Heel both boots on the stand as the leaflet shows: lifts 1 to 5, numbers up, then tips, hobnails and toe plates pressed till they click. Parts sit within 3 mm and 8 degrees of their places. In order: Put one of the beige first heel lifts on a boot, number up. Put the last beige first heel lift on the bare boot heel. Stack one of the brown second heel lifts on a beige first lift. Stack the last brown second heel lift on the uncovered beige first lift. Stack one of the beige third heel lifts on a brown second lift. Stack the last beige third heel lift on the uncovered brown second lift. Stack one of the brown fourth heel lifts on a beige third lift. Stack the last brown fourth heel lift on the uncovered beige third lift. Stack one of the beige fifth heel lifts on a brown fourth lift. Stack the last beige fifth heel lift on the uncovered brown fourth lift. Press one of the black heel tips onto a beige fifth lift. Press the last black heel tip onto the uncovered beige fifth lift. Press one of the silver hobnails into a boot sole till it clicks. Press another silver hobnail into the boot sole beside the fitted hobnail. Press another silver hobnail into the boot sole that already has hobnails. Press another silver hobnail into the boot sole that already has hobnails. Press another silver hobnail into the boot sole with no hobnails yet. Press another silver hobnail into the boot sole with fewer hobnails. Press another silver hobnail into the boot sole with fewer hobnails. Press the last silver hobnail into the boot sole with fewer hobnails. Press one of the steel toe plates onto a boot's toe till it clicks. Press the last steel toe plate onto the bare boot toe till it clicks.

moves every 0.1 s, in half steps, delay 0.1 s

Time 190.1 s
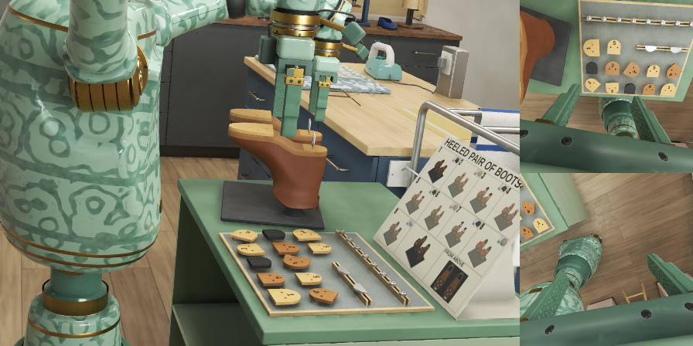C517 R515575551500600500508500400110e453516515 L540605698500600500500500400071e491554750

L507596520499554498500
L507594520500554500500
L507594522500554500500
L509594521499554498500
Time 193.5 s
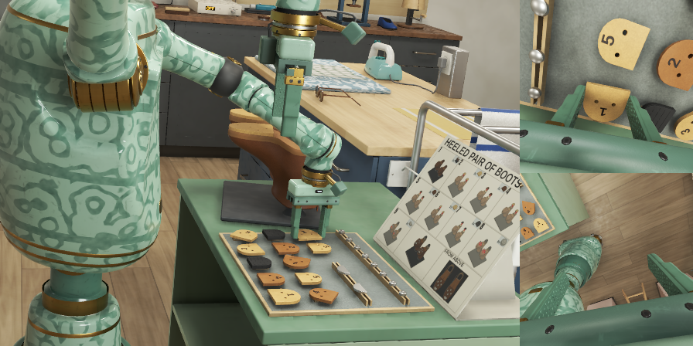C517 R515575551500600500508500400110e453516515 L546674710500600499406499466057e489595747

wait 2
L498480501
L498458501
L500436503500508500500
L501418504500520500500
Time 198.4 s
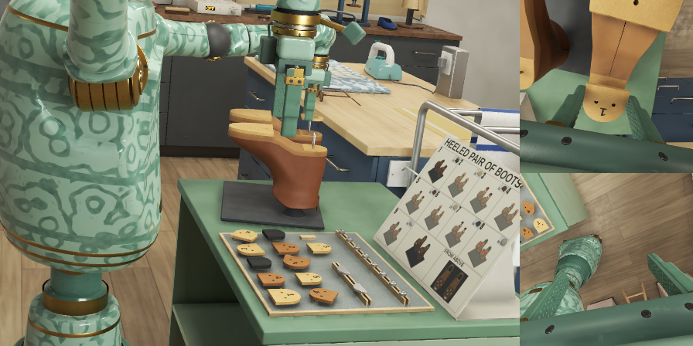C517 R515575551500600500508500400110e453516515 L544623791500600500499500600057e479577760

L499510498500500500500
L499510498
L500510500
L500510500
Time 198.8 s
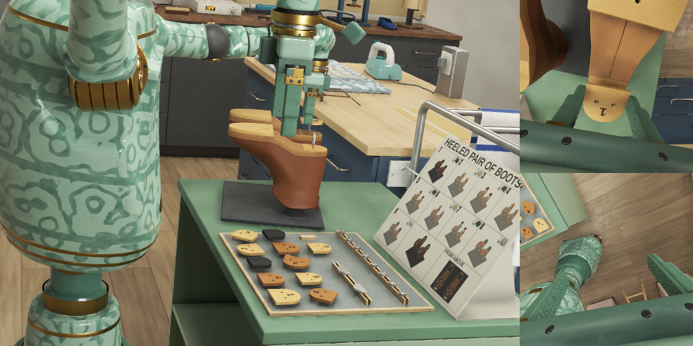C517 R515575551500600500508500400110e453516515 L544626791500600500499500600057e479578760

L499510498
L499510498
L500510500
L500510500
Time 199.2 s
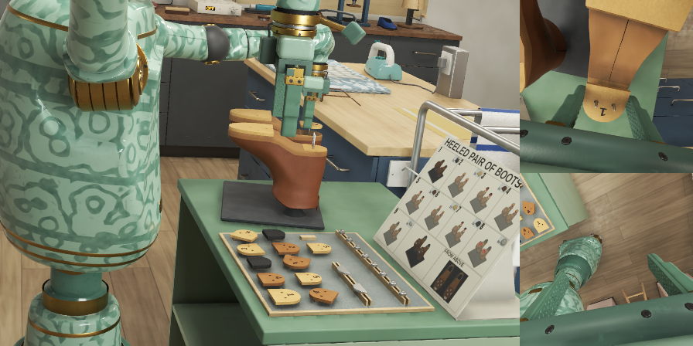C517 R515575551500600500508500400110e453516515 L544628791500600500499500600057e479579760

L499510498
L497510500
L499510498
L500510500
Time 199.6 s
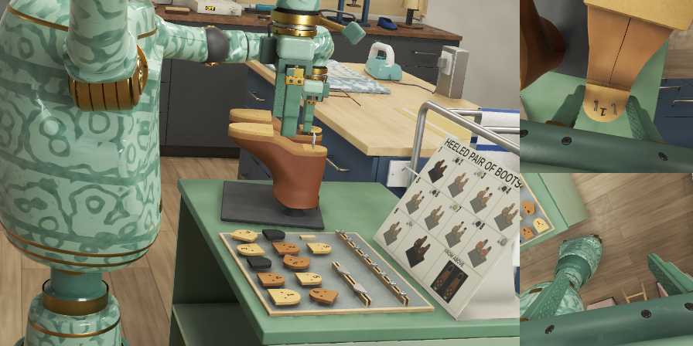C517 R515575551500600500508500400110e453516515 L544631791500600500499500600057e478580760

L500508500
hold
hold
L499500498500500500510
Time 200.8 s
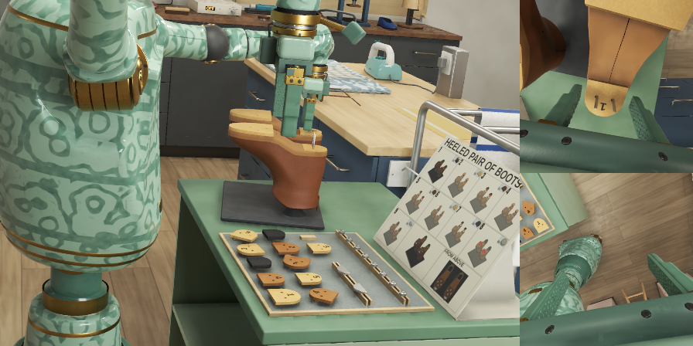C517 R515575551500600500508500400110e453516515 L544625791500600500497500600067e478576761

L493432445500466500500
L490450414500456500500
L490470397498448501500
L488488389498444501500
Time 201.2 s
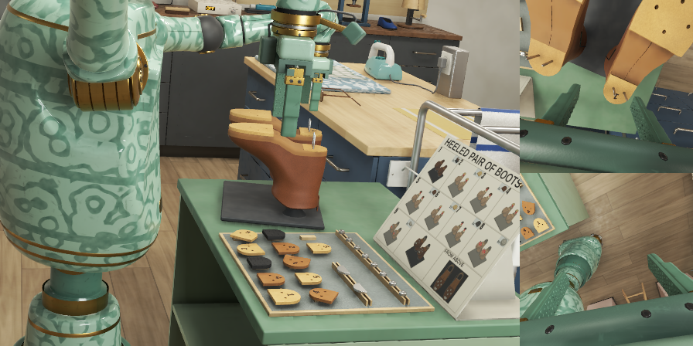C517 R515575551500600500508500400110e453516515 L543612777501600501469499595071e472572765

L487500387498442501500
L487506387498442501500
L486510390498442501500
L487514387498440501500
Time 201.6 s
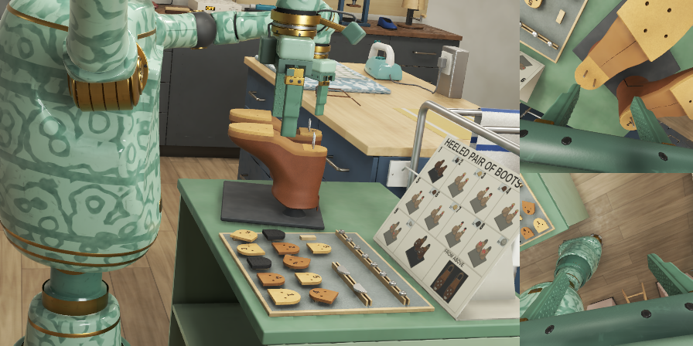C517 R515575551500600500508500400110e453516515 L540612753501600501432500573071e470571765

L488518386498440501500e523490490
L488520386498440501500
L488520389498442501500
L488524389498442501500
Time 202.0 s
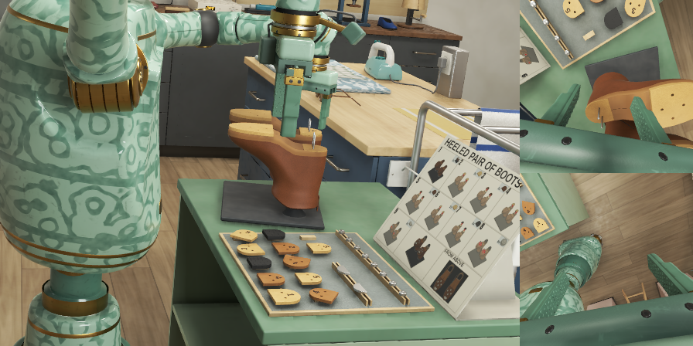C517 R515575551500600500508500400110e452516515 L538616728500600501407500536071e476569763

L486528390498442501500
L487528391499442498500
L489530390499440498500
L489530390500442500500
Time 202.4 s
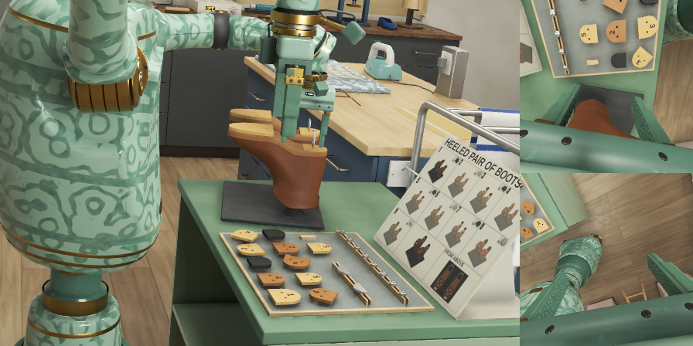C517 R515575551500600500508500400110e452516515 L535622705500600501400500492071e487569755

L489532393500442500500
L487534394499442498500
L488536396499442498500
L488538396499442498500
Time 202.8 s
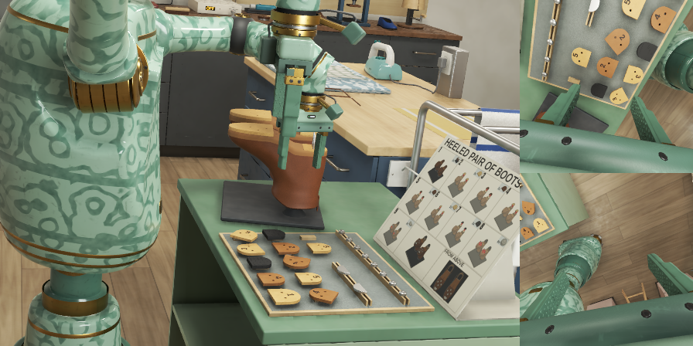C517 R515575551500600500508500400110e452516515 L533629681500600501413500450071e500569742

L488540396499442498500
L488542396499442498500
L490544397499442498500
L490548397499442498500
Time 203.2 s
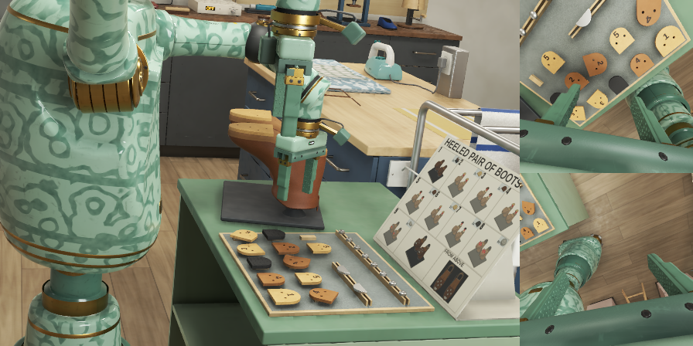C517 R515575551500600500508500400110e452516515 L531639659500600501443501418071e511571724

L489552400499442498500
L489558403497440500500
L490562407499440498500
L490566417499444498500
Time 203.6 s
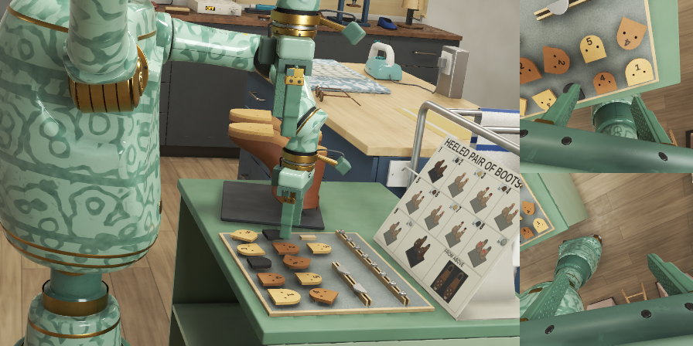C517 R515575551500600500508500400110e452516515 L529651637499600501485501401071e516577702

L493564435498452497500e494548436
L496556458498460497500
L496544478499470498500
L498530491499478498500
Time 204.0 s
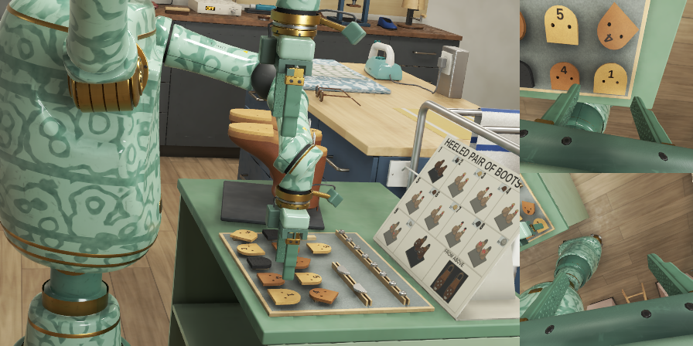C517 R515575551500600500508500400110e453516515 L527664625500600501519501402071e514585691

L500514497
hold
hold
hold
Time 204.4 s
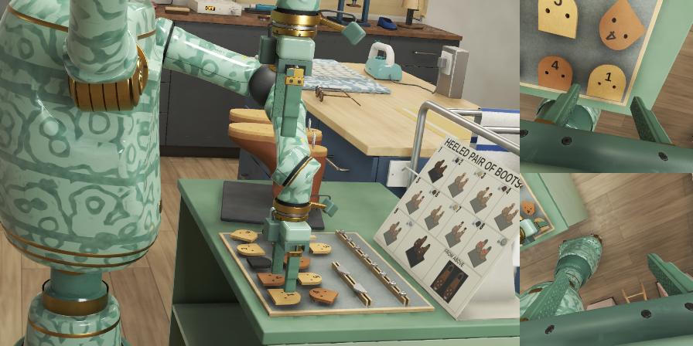C517 R515575551500600500508500400110e453516515 L527666624500600500526500403071e514586691

hold
L498512501
L498524501498498501500
L497530500
L500528500
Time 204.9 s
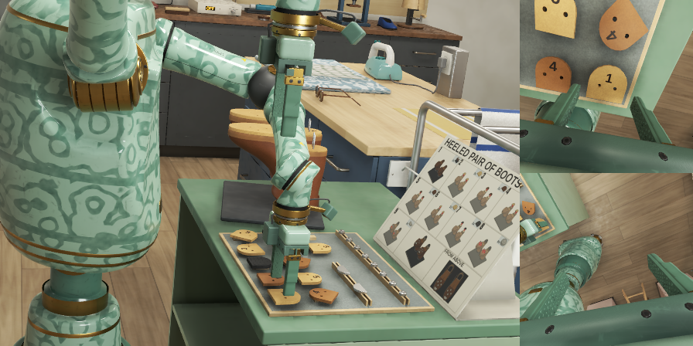C517 R515575551500600500508500400110e453516515 L527670624500600499527500404071e513589691

L498522501
L498514501
hold
hold
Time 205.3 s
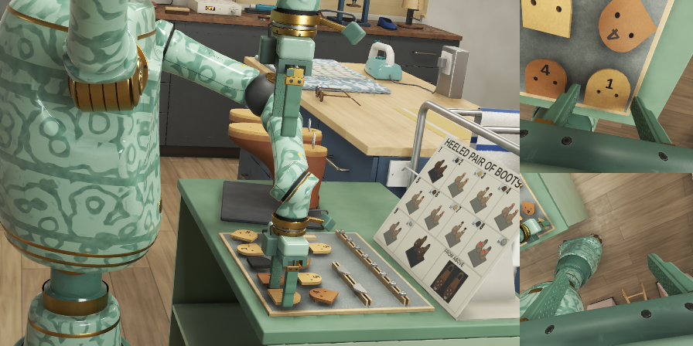C517 R515575551500600500508500400110e453516515 L527674624500600499527500404071e513592690

L500500500500500500460
L500500500500500500460
L500498500500500500460
L500498500500500500490
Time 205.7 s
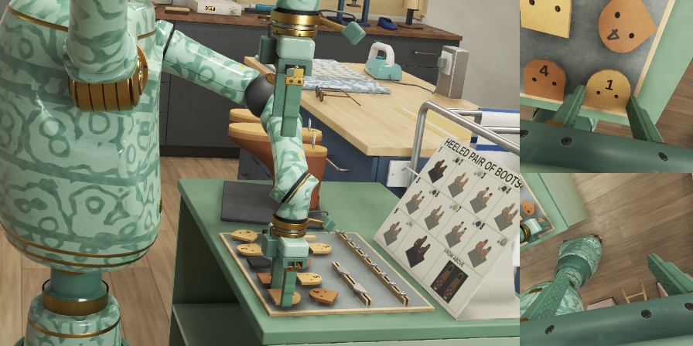C517 R515575551500600500508500400110e453516515 L527674624500600500527500404058e513592690

L500498500500500500490
L497500500500500500490
hold
hold
hold
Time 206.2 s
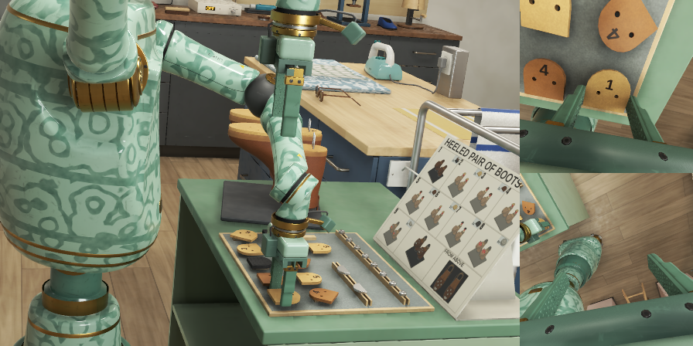C517 R515575551500600500508500400110e453516515 L527674624500600500527500404058e512592690

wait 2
L502482506
L502464516
L505454536500502500500
L508450557
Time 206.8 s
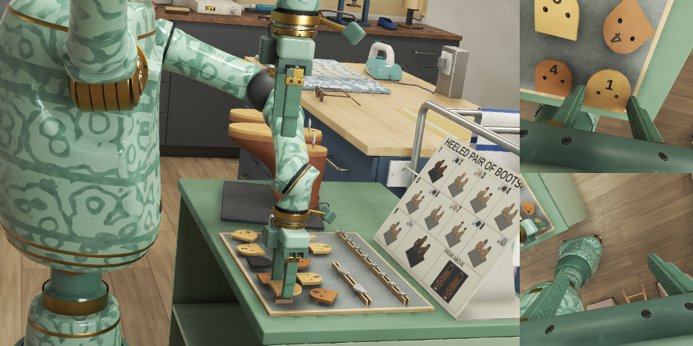C517 R515575551500600500508500400110e453516515 L528668628500600499526499404058e514587695

L510444573501504502500
L512442584501506502500
L514442587
L514442590501504502500
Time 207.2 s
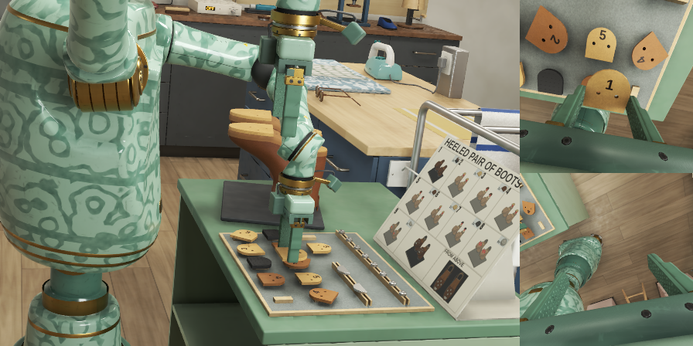C517 R515575551500600500508500400110e453516515 L530656646500600499523499403058e514578713

L511446590501506502500
L512446591501506502500
L512446591501504502500
L513446593501504502500
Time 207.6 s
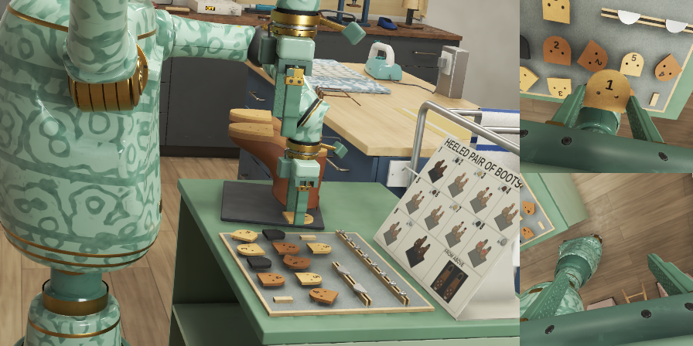C517 R515575551500600500508500400110e453516515 L533644665500600499519499402058e507569731

L513448593501506502500
L513450593501506502500
L513450593501506502500
L514452595
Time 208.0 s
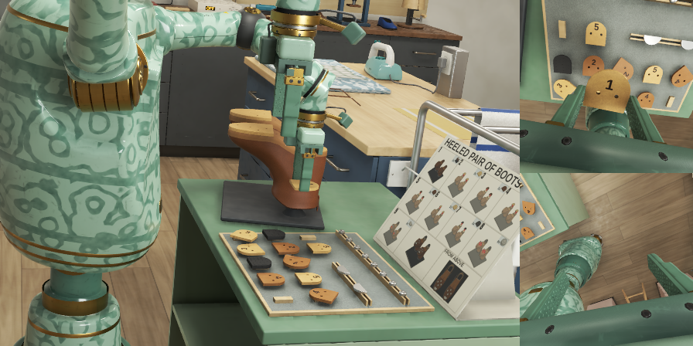C517 R515575551500600500508500400110e453516515 L536633685500600499515499401058e497563745

L516454596502504499500
L516454596502506499500
L514456597501506502500
L514458597501506502500
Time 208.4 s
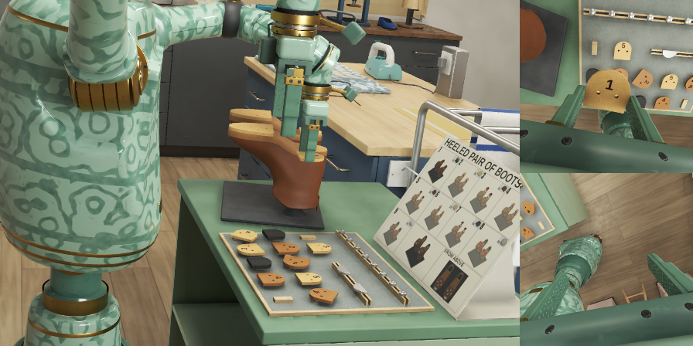C517 R515575551500600500508500400110e453516515 L539623706500600499511499401058e486560756

L514462597
L514462600500504500500
L515466602500506500500
L514474600502506499500
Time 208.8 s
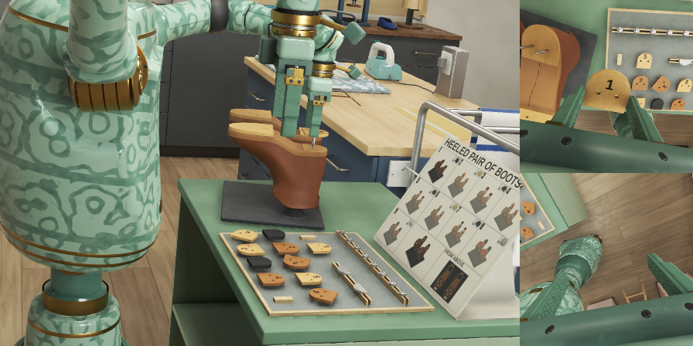C517 R515575551500600500508500400110e453516515 L542615728500600499507499400058e478559761

L515484602503504500500
L514496600501504502500
L512514581502506499500
L508530560502506499500
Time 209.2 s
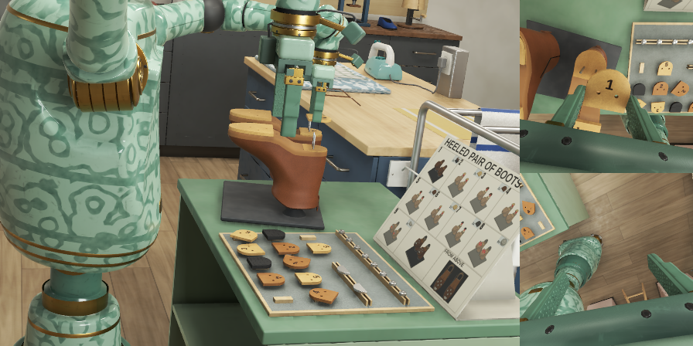C517 R515575551500600500508500400110e453516515 L545614749500600499503499400058e474561763

L504534532502504499500
L501528512502504499500
L500516503
hold
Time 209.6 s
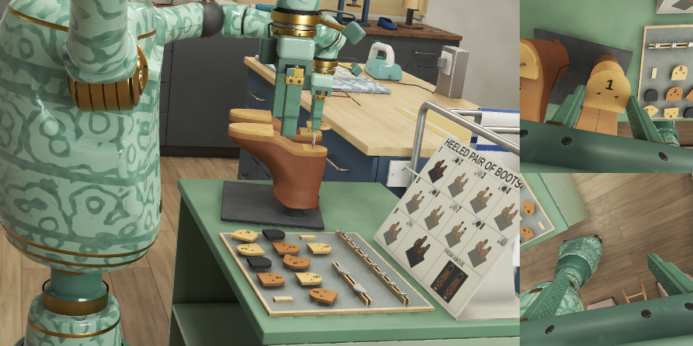C517 R515575551500600500508500400110e453516515 L546620753500600500500500400058e474564764

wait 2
L499500498
L496502498500498500500
L494506499
L496508501
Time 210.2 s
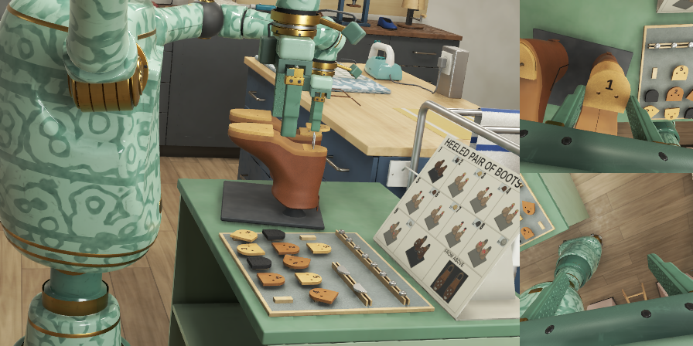C517 R515575551500600500508500400110e453516515 L545621753500600500501500400058e473564764

L498510501
L500510500
L499510498
L499510498
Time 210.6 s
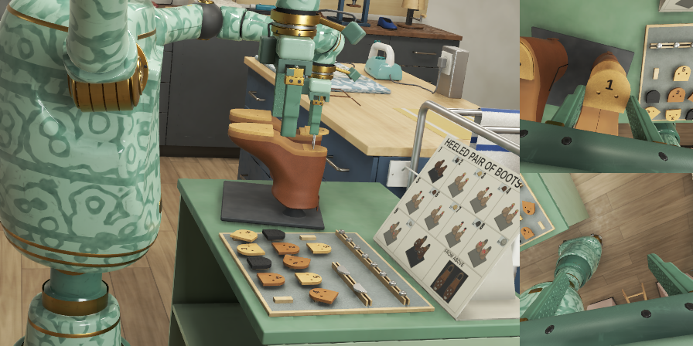C517 R515575551500600500508500400110e453516515 L545623753500600500501500400058e473565764

L498510501
L498510501
L500510500
L499510498
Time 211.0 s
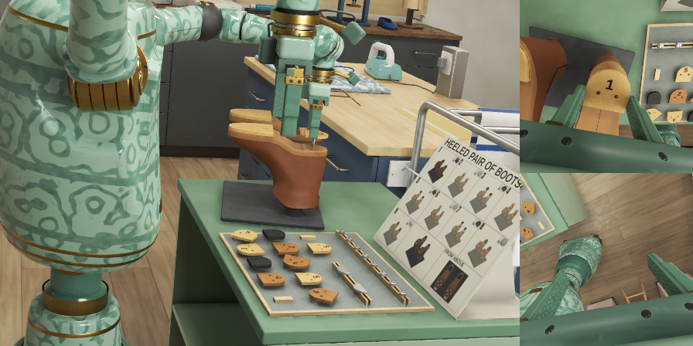C517 R515575551500600500508500400110e453516515 L545625753500600500501500400058e473566764

L499510498
L498510501
L500510500
L500510500
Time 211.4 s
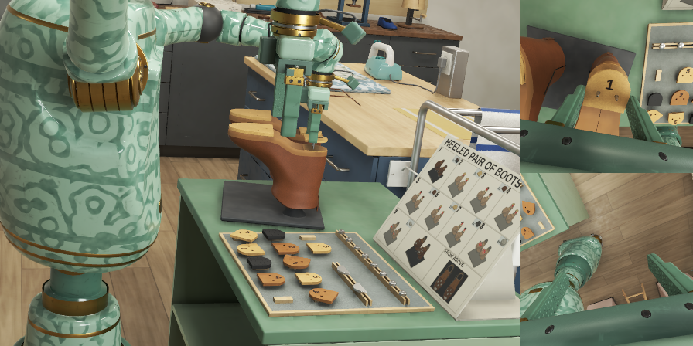C517 R515575551500600500508500400110e453516515 L545628753500600500501500400058e473567764

L500510500
L498510501
L497512500
L499510498
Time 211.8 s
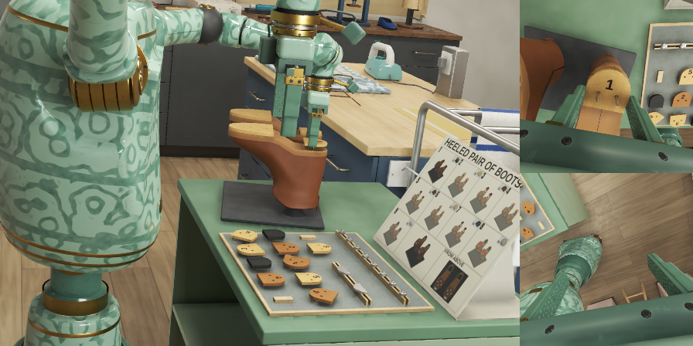C517 R515575551500600500508500400110e453516515 L545630753500600500501500400058e474568764

L500510500
hold
hold
hold
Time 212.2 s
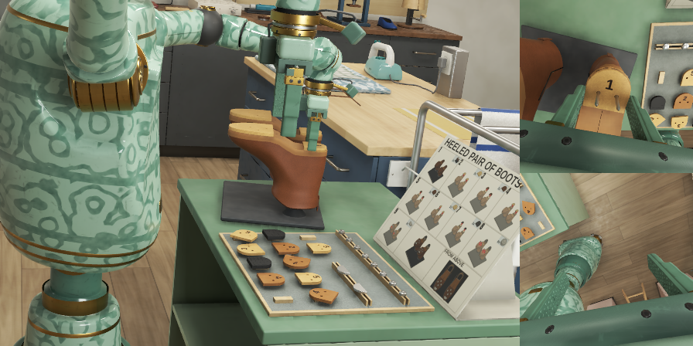C517 R515575551500600500508500400110e453516515 L545632753500600500501500400058e474569764

L500500500500500500511
hold
hold
hold
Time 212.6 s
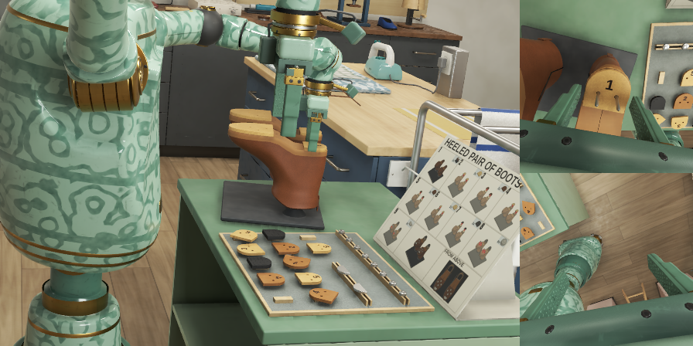C517 R515575551500600500508500400110e453516515 L545632753500600500501500400069e474569764

L497490500
L499472498
L500450497500504500500
L500430493500512500500
